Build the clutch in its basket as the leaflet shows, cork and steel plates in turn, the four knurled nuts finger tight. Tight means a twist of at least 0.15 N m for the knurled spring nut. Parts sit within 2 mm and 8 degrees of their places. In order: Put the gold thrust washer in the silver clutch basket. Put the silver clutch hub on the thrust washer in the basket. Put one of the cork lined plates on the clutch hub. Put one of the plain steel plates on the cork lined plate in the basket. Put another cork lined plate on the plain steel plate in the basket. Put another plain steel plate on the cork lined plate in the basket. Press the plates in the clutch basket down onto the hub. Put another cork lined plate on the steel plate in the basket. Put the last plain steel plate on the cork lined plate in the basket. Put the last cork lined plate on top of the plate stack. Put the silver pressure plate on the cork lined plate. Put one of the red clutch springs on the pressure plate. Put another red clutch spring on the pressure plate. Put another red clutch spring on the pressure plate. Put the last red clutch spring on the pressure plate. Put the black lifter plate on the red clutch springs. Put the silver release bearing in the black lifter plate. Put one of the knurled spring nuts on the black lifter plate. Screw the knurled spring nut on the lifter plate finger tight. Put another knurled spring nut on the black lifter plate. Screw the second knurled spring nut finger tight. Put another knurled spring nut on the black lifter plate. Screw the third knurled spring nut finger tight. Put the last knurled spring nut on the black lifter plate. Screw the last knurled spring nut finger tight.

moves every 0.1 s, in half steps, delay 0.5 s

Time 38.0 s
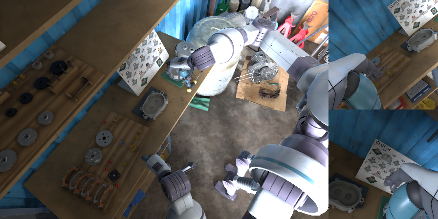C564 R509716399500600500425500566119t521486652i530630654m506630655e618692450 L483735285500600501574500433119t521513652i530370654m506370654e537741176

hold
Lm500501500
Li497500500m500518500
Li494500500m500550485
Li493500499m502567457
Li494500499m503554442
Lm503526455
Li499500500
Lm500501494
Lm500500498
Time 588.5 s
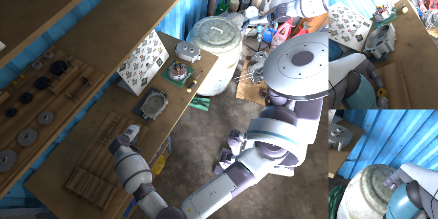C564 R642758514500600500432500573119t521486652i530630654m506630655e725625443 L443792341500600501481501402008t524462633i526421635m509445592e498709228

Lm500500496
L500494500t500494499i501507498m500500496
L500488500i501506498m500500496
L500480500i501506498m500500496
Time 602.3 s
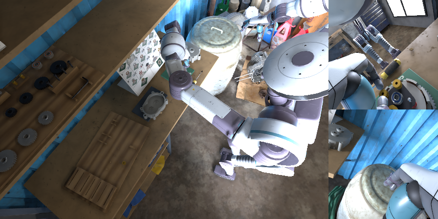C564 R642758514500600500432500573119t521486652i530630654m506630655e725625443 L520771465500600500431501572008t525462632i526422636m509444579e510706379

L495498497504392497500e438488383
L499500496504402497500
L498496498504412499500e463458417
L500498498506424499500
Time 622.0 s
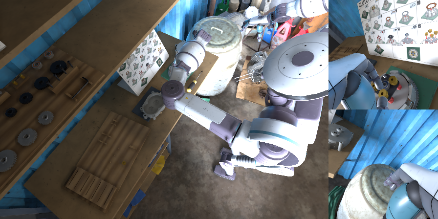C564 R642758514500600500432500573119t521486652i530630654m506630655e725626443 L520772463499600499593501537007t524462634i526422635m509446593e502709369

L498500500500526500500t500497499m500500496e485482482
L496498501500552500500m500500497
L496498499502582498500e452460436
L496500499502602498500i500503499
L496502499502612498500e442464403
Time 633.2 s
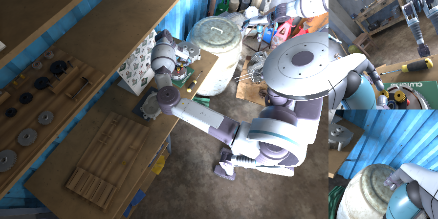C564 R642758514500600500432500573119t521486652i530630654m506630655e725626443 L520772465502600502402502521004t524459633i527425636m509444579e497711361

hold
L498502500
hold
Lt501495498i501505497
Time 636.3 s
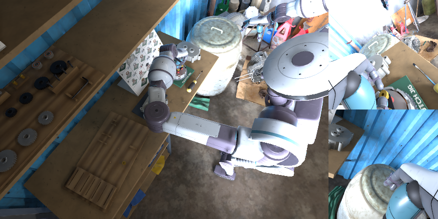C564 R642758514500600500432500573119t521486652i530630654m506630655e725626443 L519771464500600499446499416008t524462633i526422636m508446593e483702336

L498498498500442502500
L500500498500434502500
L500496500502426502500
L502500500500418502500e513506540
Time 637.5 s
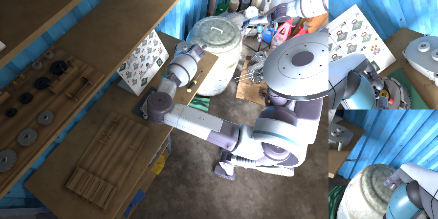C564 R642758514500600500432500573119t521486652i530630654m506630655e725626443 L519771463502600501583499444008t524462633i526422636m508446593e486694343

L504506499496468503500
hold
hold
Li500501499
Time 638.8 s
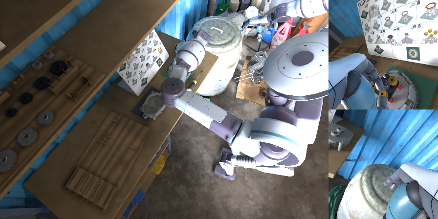C564 R642758514500600500432500573119t521486652i530630654m506630655e725626443 L519772463500600499593500536004t524460634i526425636m508446593e501705369

L496502499502594498500e447486422
L496502499502610498500
L496502499502618498500
L496502501502616500500
L498504500502610498500e458494404
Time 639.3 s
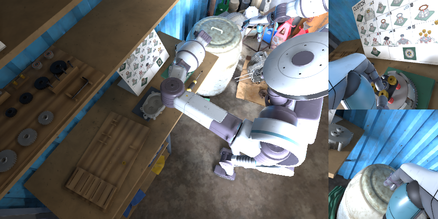C564 R642758514500600500432500573119t521486652i530630654m506630655e725626443 L519772463500600499596501529004t524460633i527425635m508446589e500702367

L498504502502600498500
L498502502503588495500e479494439
L498502502503578495500
L498502500501572496500i500505498m500500498
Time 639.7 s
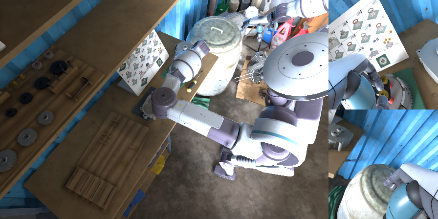C564 R642758514500600500432500573119t521486652i530630654m506630655e725626443 L519772463499600499588500452003t525460633i527425635m508446589e489699349

L500502502501566496500
L500502502501562496500e497506492
L500502502502562498500t500495498i501506498m500500498
L500502502500562498500
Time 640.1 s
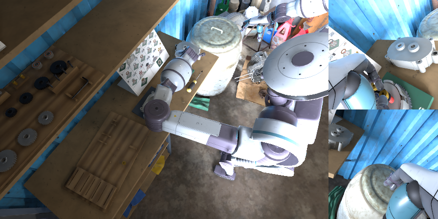C564 R642758514500600500432500573119t521486652i530630654m506630655e725626443 L518772463498600499541500409003t525459633i527425635m508446589e482696334

L502502502500564498500e510592512
L502504502500568498500t501493497i501507497m500500498e520626523
L500504500500570498500t501492497i501508497e527608538
L500504500498576498500
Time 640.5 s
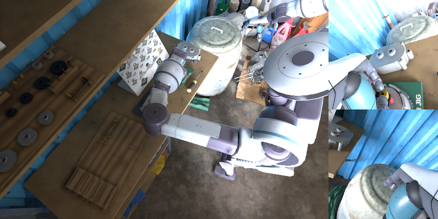C564 R642758514500600500432500573119t521486652i530630654m506630655e725626443 L518772464499600500487500401003t524459633i527425635m508446587e481696330

L502504500498586500500t502491496i502509496m500499498
L502504502498590500500
L502504502498578500500t502490495i502510495m500499498e540492584
L502504500496558501500
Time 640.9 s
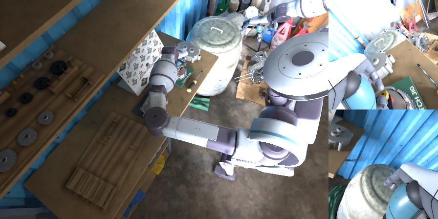C564 R642758514500600500432500573119t521486652i530630654m506630655e725626443 L519772464500600501449501414003t523459633i527426635m508446585e483712333

L500504498496532501500t502489495i502511494m500500498
hold
Lt503488495i502512494m500500498
hold
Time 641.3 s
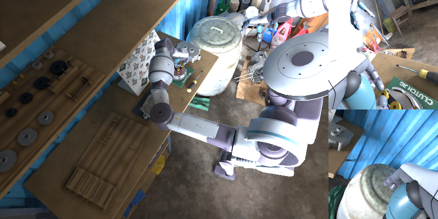C564 R642758514500600500432500573119t521486652i530630654m506630655e725626443 L519772465501600502407501462003t523459633i527425636m508445582e490721347

L500504498498506502500
L500504498498528502500e515486528
L502504498500556500500e528462556
L502504498500588500500
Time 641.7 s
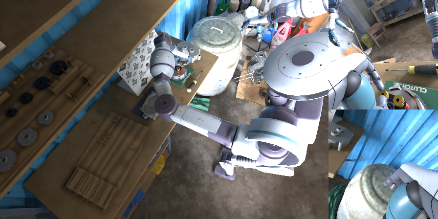C564 R642758514500600500432500573119t521486652i530630654m506630655e725626443 L519772465502600501401502489003t523459633i527426636m509445580e495719355

L502504498498602502500e564462596
L502504498496590503500
L500502498496564503500
L499502496498534502500
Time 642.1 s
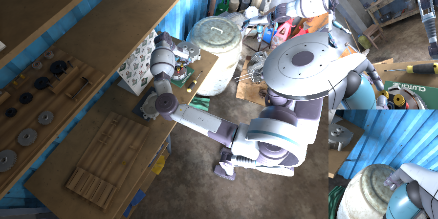C564 R642758514500600500432500573119t521486652i530630654m506630655e725626443 L519772465501600501400501497003t523459633i527426636m509445579e496718358

hold
hold
hold
L498504498498516502500
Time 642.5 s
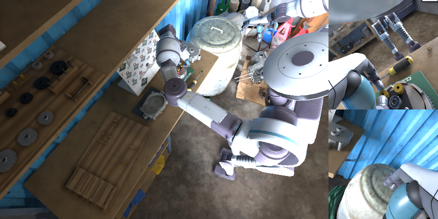C564 R642758514500600500432500573119t521486652i530630654m506630655e725626443 L520772464502600501418501557004t524459633i527426636m509445579e506711374

L498504498498530502500
L500504498498526502500e513488514
hold
hold
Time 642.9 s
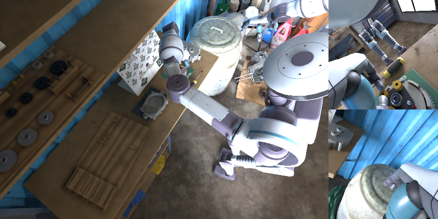C564 R642758514500600500432500573119t521486652i530630654m506630655e725626443 L520772464502600501427501569004t524459633i527426636m509445579e509710377

hold
Lt500494497i501506497
Lt501500500i500501500
Lt500501500i500499500
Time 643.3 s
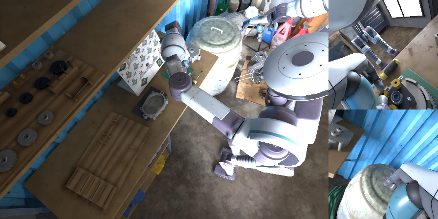C564 R642758514500600500432500573119t521486652i530630654m506630655e725626443 L520772464501600500437501578004t525459634i527426636m509445579e511708380

Lt500501500
Lt500501500i500498500
L498502498t500502500i500498500
Lt500503500i499497500
hold
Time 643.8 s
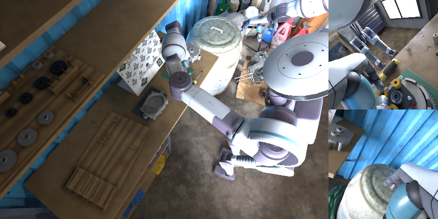C564 R642758514500600500432500573119t521486652i530630654m506630655e725626443 L520772464501600500439501579004t525460633i527426635m509445579e511708380

L498498500500488500500i500499500
L496496501500466500500t501502501
L496496501500438500500
L496498501500410500500t500499500m500501504e448520436
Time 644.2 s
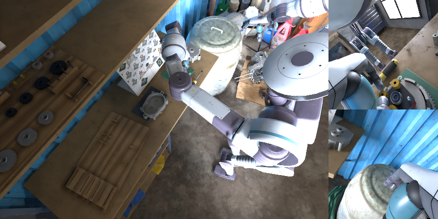C564 R642758514500600500432500573119t521486652i530630654m506630655e725626443 L520772464501600500439501579006t525461633i527424635m509445579e511708380

L496500501502392498500m500501507
L494498501502386498500t499498500e425524392
L496500499502388498500m500500507
L496498499504390497500m500500506e431510380
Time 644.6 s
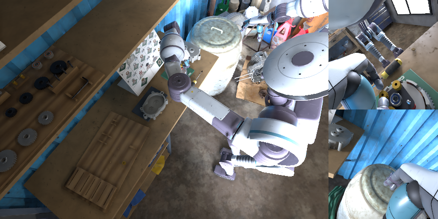C564 R642758514500600500432500573119t521486652i530630654m506630655e725625443 L520771464500600500431500572010t525464633i526422636m509445579e510709378

L498500498504396497500m500500505
L498496498506404497500m500500503e451478399
L500498498506412499500m500500502e460456416
L500496498504422499500
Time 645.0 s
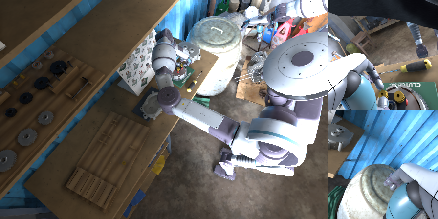C564 R642758514500600500432500573119t521486652i530630654m506630655e725626443 L519771465499600499400499500008t525462633i526422636m509446586e498713362

L502500498504432497500e479448453
L500498498504438499500
L500498498504440499500
L502500498502438500500e492482481
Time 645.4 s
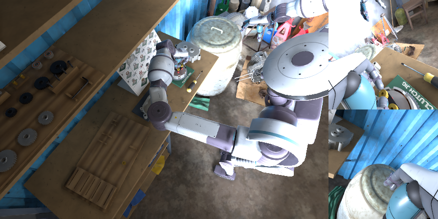C564 R642758514500600500432500573119t521486652i530630654m506630655e725626443 L518771464500600499425499434007t524462634i526422636m509446592e486712341

L502502498500438500500e495530483
L500502498500438502500e499544492
L498498498500434502500
L500498500501424504500
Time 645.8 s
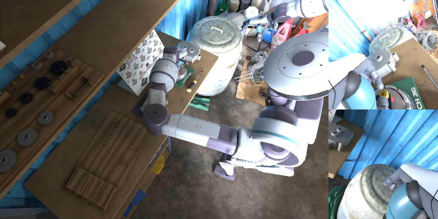C564 R642758514500600500432500573119t521486652i530630654m506630655e726626443 L518771464500600499459499409007t524462634i526422636m509446593e482700332

L504498499501418504500
L506500499501408504500e521510557
L502500500498396502500
L504500501498390502500e542512598
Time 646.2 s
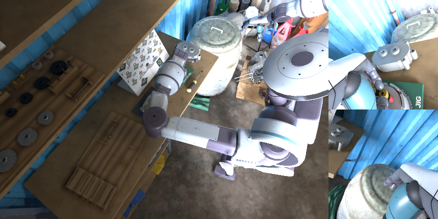C564 R642758514500600500432500573119t521486652i530630654m506630655e725625443 L518772463501600500508499400007t524462634i526422636m509446593e481702329

L504500501499388504500
L504500501497386505500e559500611
L506500501494386503500e565494612
L506500501495402505500e559500591
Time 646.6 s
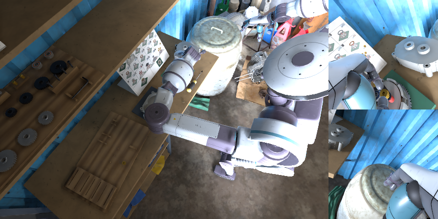C564 R642758514500600500432500573119t521486652i530630654m506630655e725626443 L518771462501600500564499423007t524462634i526422636m509446593e483705335

L506506501494426503500e547504567
L502506500496456503500
L500502500496480503500
hold
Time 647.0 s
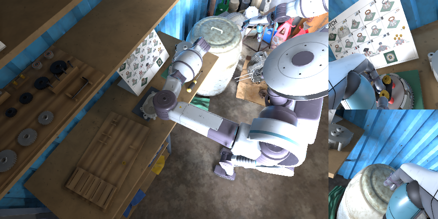C564 R642758514500600500432500573119t521486652i530630654m506630655e725626443 L519772462502600501599498483007t524462634i526422635m509446593e492709354

hold
Li500501500
Li500504500
Li500505500
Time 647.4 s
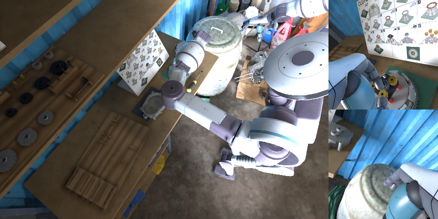C564 R642758514500600500432500573119t521486652i530630654m506630655e725626443 L519772463500600500592500538007t524462634i526422635m509446593e501709368

Li501505500
Lt500496498i500503498
Lt501491496i502507496m500500497
Lt501489495i501508495m500501496
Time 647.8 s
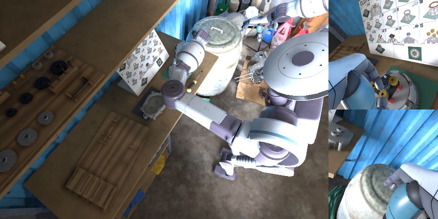C564 R642758514500600500432500573119t521486652i530630654m506630655e725626443 L519772463500600499592501539007t524462634i526423635m509446593e502709369

L500500500500514500500t501493497i501505497e490486490
L500502500502534500500t501492497i501507497m500500496
L500500500502560500500t500494498i501506497m500500496
L498500500500582498500m500500496e457462441
L496502501500594498500t500493498i502508496m500500496
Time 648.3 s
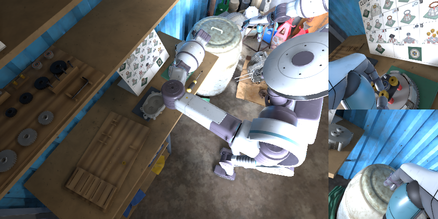C564 R642758514500600500432500573119t521486652i530630654m506630655e725626443 L519772463500600499592501539004t524461633i527426635m509446591e502709369

L496502501502598498500t500492497i502509496m500500496e450466418
L498504500502598498500t500490496i502510496m500500496
L496504503502598498500i502511495m500499497e455482409
L498504502502586498500t499490495
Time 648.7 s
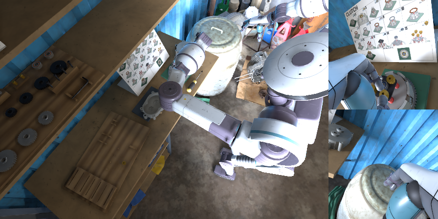C564 R642758514500600500432500573119t521486652i530630654m506630655e725626443 L519772463499600500599501517003t525459632i527425635m509446587e498706364

L503504504504566497500t499489495m500498499
L505504505501540496500i502512494e488500468
L505504505501518496500
Lt499488494i502513493
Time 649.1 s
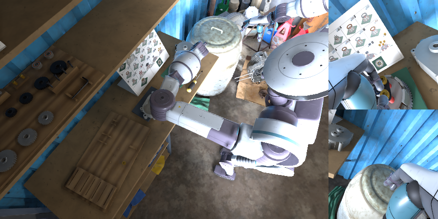C564 R642758514500600500432500573119t521486652i530630654m506630655e725626443 L519772463499600499587500451003t526459633i527425635m509446582e489698349

hold
hold
L504504501500512500500
L505504503500530500500
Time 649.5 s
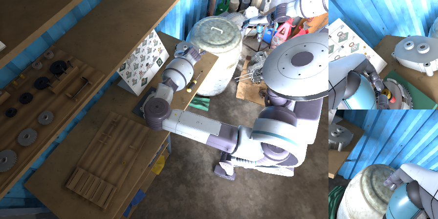C564 R641757514500600500432500573119t521486652i530630654m506630655e725626443 L518772463499600500554500416003t526459633i527426635m509444580e483696337

L505504503500528498500
L504504501500514498500
hold
hold
